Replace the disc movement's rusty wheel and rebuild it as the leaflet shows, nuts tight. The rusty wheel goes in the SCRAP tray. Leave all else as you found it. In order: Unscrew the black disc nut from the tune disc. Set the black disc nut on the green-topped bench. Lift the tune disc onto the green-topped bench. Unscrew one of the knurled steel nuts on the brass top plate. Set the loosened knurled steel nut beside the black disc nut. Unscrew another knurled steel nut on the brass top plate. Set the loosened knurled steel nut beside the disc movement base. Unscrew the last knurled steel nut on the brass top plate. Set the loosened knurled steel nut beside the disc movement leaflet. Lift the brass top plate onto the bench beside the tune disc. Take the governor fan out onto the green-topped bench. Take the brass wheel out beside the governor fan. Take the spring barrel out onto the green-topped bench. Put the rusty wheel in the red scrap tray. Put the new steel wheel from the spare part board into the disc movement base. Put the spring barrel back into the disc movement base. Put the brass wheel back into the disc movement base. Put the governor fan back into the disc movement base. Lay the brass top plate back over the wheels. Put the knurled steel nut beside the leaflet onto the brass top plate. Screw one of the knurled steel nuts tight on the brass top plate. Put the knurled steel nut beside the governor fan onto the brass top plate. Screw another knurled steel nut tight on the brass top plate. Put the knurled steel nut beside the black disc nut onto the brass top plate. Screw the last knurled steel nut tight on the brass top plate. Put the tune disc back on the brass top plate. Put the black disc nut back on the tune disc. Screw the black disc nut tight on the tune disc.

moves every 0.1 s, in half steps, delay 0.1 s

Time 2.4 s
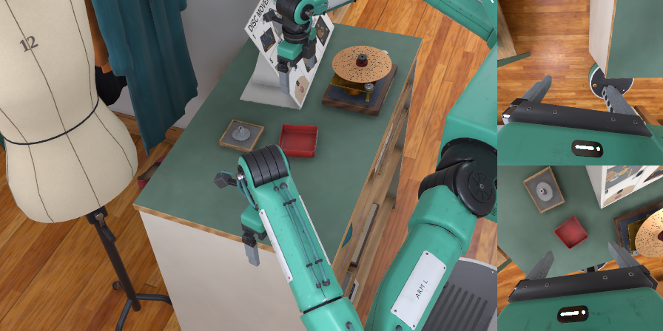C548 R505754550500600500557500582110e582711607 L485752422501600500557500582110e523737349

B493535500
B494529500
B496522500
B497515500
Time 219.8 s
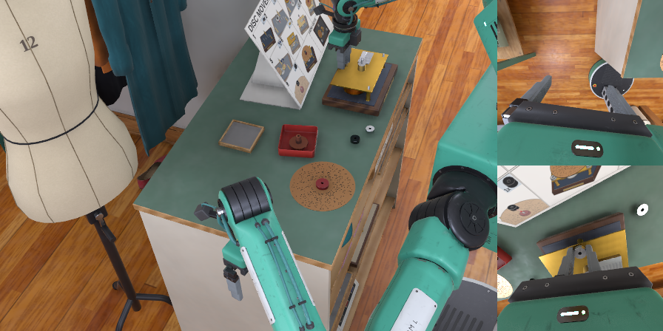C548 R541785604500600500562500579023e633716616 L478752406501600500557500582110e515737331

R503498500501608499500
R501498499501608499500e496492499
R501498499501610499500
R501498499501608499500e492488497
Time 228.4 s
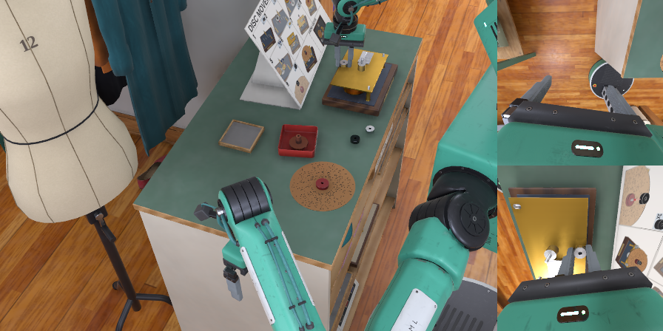C548 R541785604499600500405500532023e631706614 L478752406501600500557500582110e515737331

R503500500500602497510e489484494
R503500500499562499508
R501498499500522500500
hold
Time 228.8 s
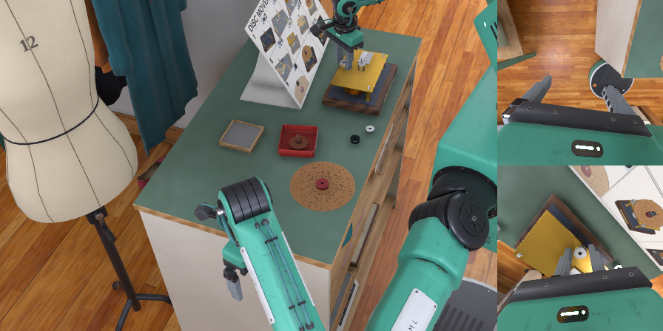C548 R541786604500600500447500585031e630703613 L478752406501600500557500582110e515737331

R503498500500492500500
R503498500500454500500
R501498501500414500500
R501500501500396500500
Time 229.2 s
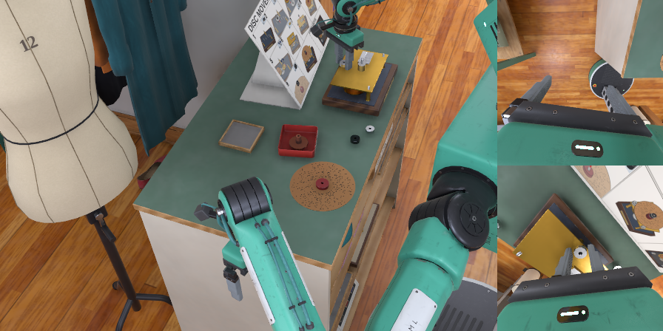C548 R541785604500600500436500577031e630704613 L478752406501600500557500582110e515737331

R503498500499392501500e500510503
R503498500499392501500
R503498500500394503500
R503500500500394500500
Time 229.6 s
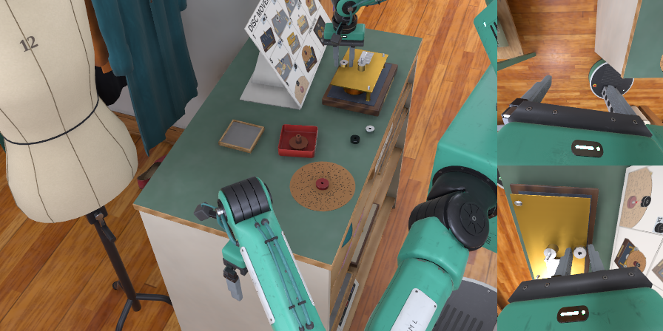C548 R541785604500600500400500507031e631706614 L478752406501600500557500582110e515737331

R503500500500392500500e496508501
R501500499499392501500
R501496499499392501500
R503498500500394500500e499506501
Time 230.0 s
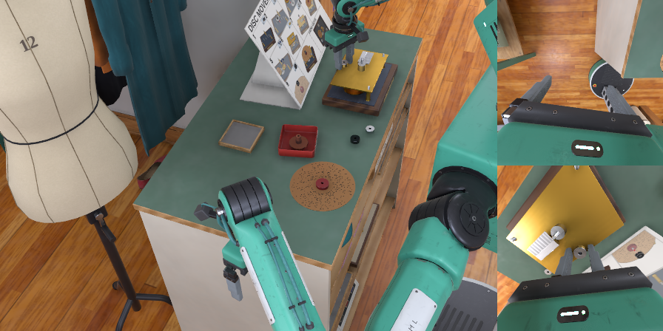C548 R541786604500600500426500432031e631709615 L478752406501600500557500582110e515737331

R503500500500394500500
R501498499499394501500
R503498500499394501500
R504498501499394501500e499506501
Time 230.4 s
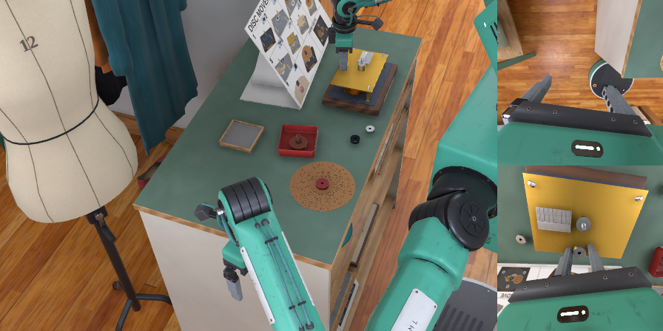C548 R541785604500600500499500400031e632711615 L478752406501600500557500582110e515737331

R503500500499392501500
R500500500499394501500
R503500500500394500500e499508501
R503498500500394500500
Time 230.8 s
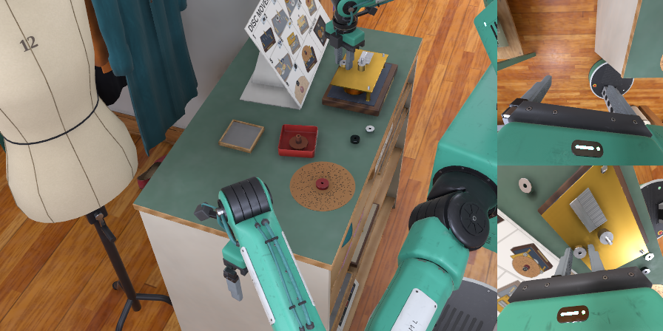C548 R541786604500600500572500431031e632714616 L478752406501600500557500582110e515737331

R503498500500394500500
R503498500499394501500e497504500
R501498499499400501500
R501498499500438500500
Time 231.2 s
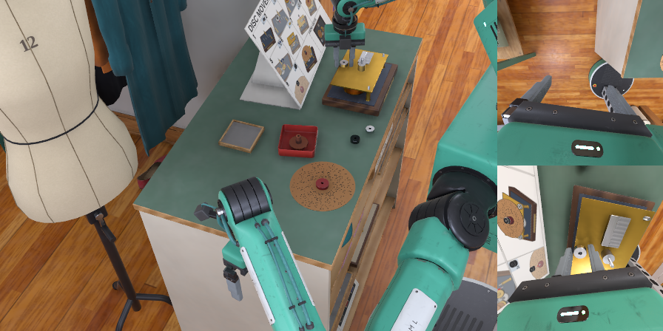C548 R541786604500600500600500505031e633715616 L478752406501600500557500582110e515737331

hold
hold
R503498500500500500469
hold
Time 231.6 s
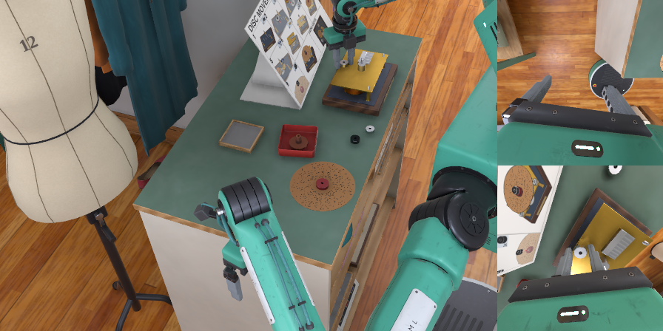C548 R541785604500600500595500532031e632715616 L478752406501600500557500582110e515737331

hold
hold
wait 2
R503498500500542500500
R503498500500586500500
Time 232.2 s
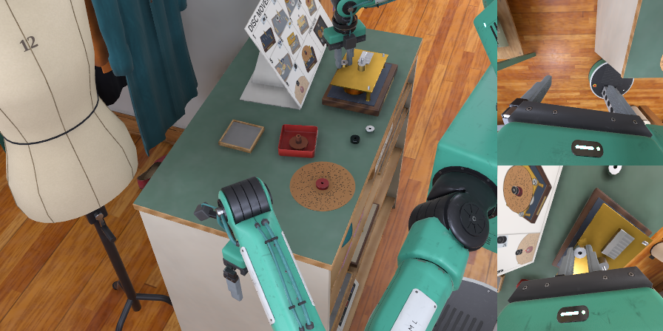C548 R541785604501600500595499532023e632715616 L478752406501600500557500582110e515737331

R503498500501600501500e496492499
R503498500501600501500
R503498500500598500500
R503498500500600500500e494490497
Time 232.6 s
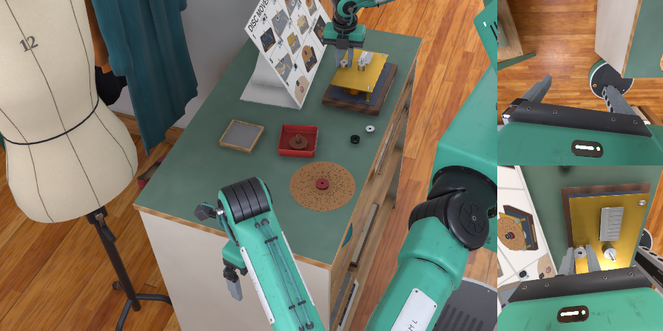C548 R541785604500600500593500464023e633714616 L478752406501600500557500582110e515737331

R503498500501600499500
R503498500501598499500
R503498500500600500500
R503498500500598500500e494488497
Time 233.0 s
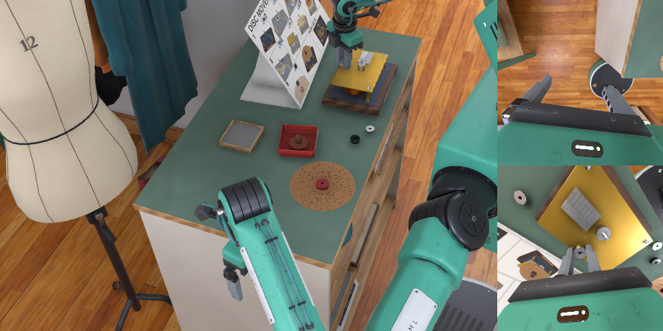C548 R541785604500600500543500410023e632713615 L478752406501600500557500582110e515737331

R503498500501598499500
R503498500501600499500
R503498500501600499500
R503498500501600499500e494490497
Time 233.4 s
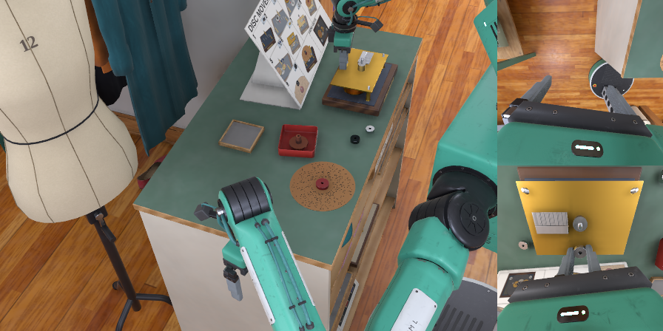C548 R541786604500600500469500405023e632711615 L478752406501600500557500582110e515737331

R503498500501600499500
R501498499501598499500
R501498499501598499500e490486496
R501498499501600499500
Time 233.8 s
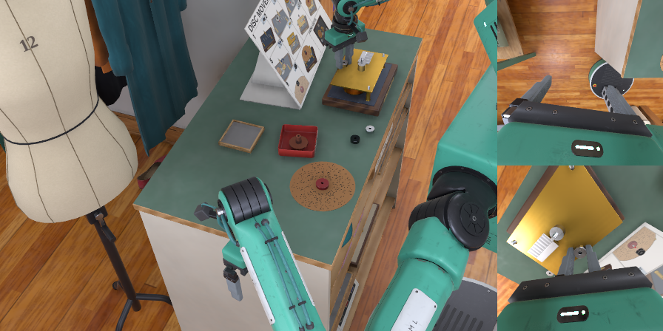C548 R541786604499600500412499452023e632709615 L478752406501600500557500582110e515737331

R501500499501600499500
R501500499500600497500e490486496
R501500499500592497500
R503500500501588499500
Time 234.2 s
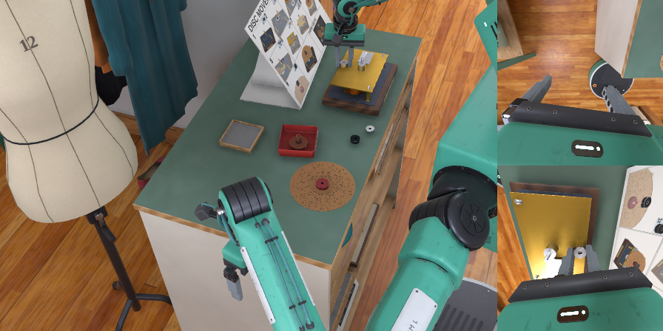C548 R541786604500600500403500525024e631706614 L478752406501600500557500582110e515737331

R503498500500574500500
R503498500500560500500
R503498500500546500500
R503498500500534500500
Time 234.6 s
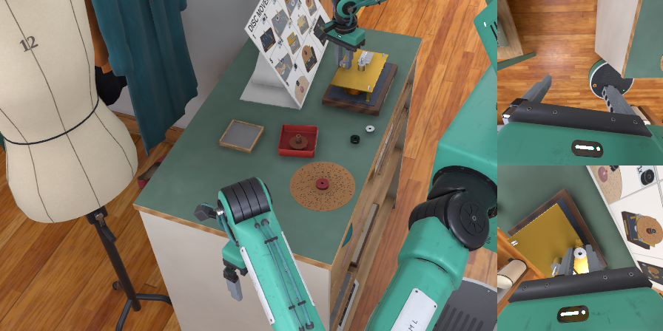C548 R541786604500600500431500572023e630705613 L478752406501600500557500582110e515737331

R503498500500518500500
hold
hold
R503498500500504500510
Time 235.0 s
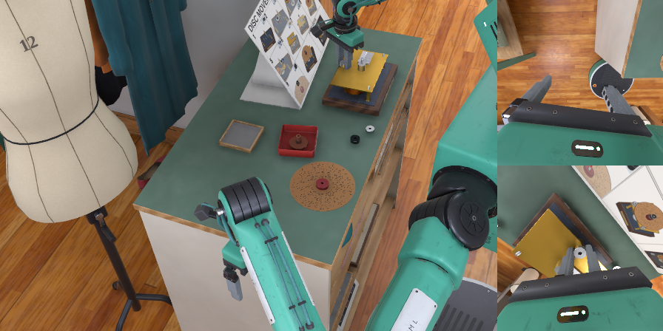C548 R541786604500600500442500581023e630704613 L478752406501600500557500582110e515737331

R503498500500502500508
Re494494497
hold
R501490499
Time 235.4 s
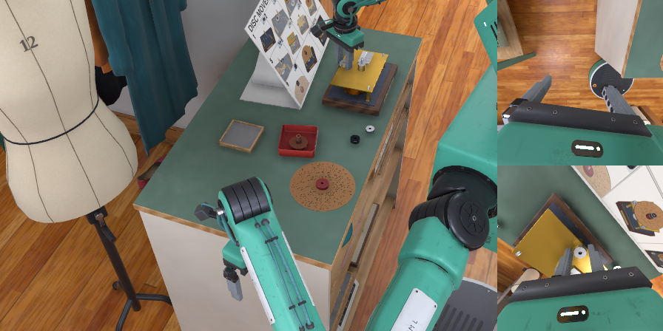C548 R541786604500600500442500582031e630704613 L478752406501600500557500582110e515737331

R501478499
R503460506500488500500
R507446516499462501500
R513452530499432501500
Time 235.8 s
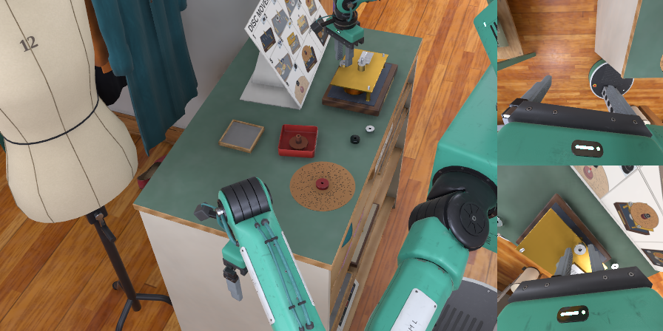C548 R541781605500600500440500580031e631702613 L478752406501600500557500582110e515737331

R518474550500404500500
R519496560500390500500e514518506
R519510562500386500500e514518506
R519516560500386500500
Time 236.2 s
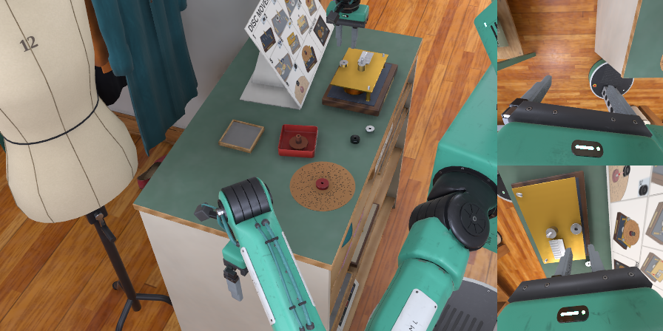C548 R544775614500600500403500525031e636704614 L478752406501600500557500582110e515737331

R521522558500384500500
R521524558499384501500
R519526560499384501500e506524506
R519532557501386501500e504520504
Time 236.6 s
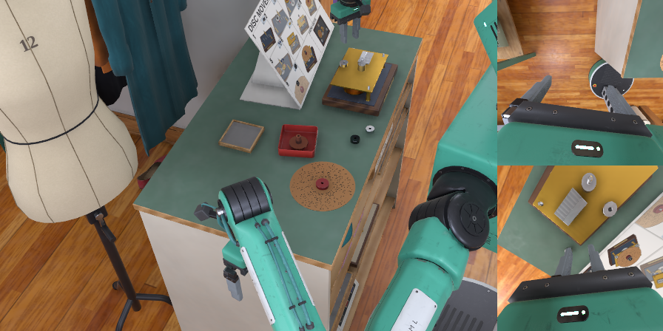C548 R548779628501600499419500441031e639711615 L478752406501600500557500582110e515737331

R518536552501384501500e501524504
R515542544500398500500e499526504
R511548534499428501500e496526504
R508546520500456503500
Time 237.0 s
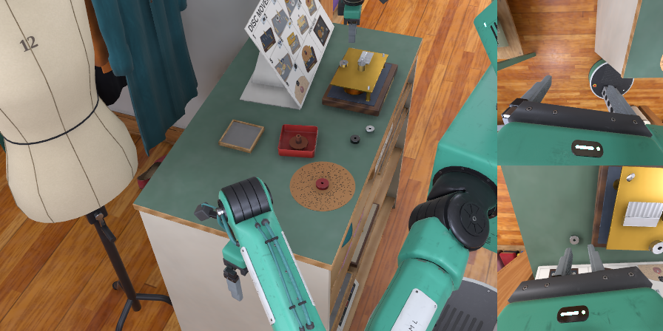C548 R551788639501600500489500401031e640716616 L478752406501600500557500582110e515737331

R506536509501482501500
R503520500
R501506499500500500500
hold
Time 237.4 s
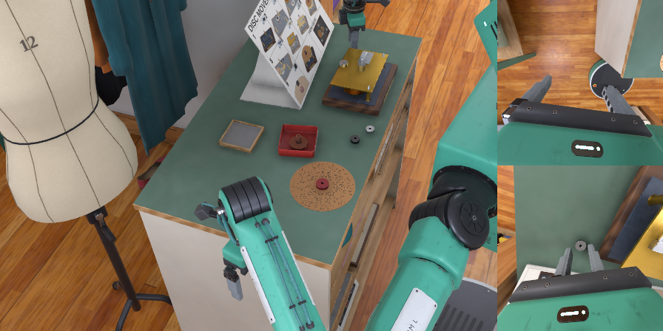C548 R552796642500600500509500400031e640719617 L478752407501600500557500582110e515737331

hold
hold
hold
R501512499
R500526497
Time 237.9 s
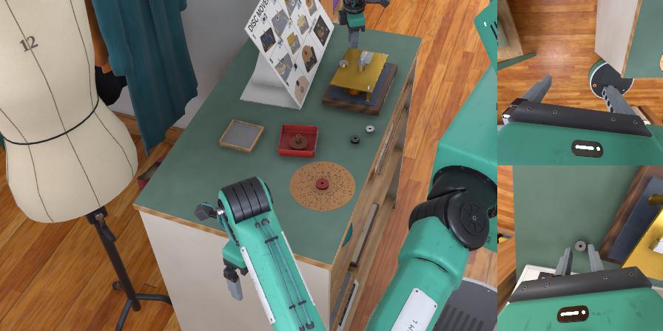C548 R552796642500600500509500400031e640720617 L478752406501600500557500582110e515737331

R501532499
R501528499
R501516499
hold
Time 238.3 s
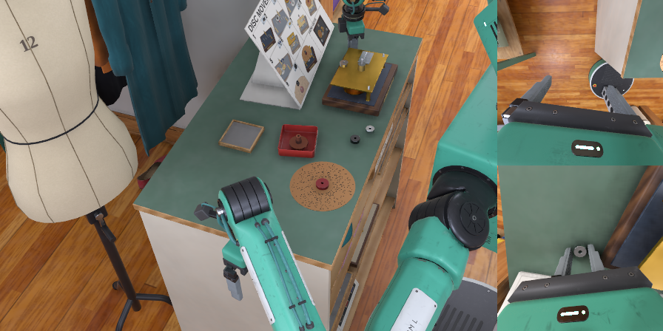C548 R552803642500600500509500400031e639722617 L478752407501600500557500582110e515737331

hold
R503496500500500500469
R503498500
hold
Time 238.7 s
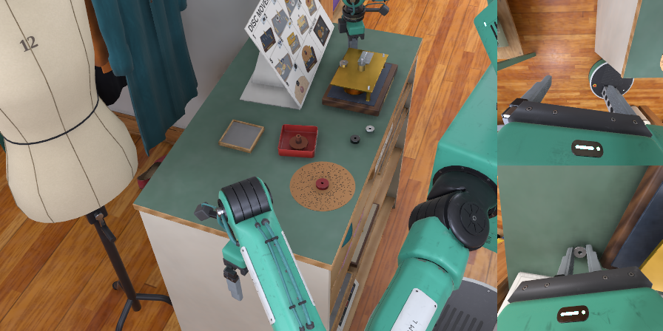C548 R552803642500600500509500400024e638722617 L478752406501600500557500582110e515737331

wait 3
R501484499500496500500
R503470497500488500500
R506454492501458501500
R511446486500426500500e517482497
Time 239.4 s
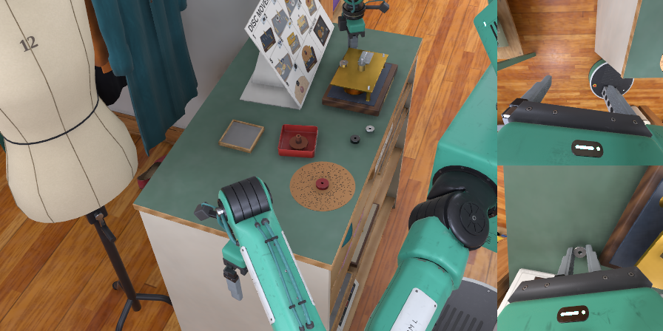C548 R552800642500600500513500401023e639721617 L478752407501600500557500582110e515737331

R517446477500406500500e523482497
R520452469500396500500e528488497
R524458465497390500500e531492497
R529462461497390500500e531496497
